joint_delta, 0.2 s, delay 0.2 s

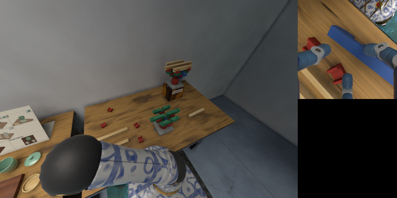R joints -78 37 -13 121 -8 45 -25, 226 252 77, 6 -42 -90, -11 90 -43, 56, tips 0 -36 147, 31 18 147, -31 18 146. Torso joints 575. Base. Head -24 45. Camera 14 118 803, 65 -29 -70, -41 -91 0

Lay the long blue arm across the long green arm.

R500523506498504479506492t500506500i494497500m504498500
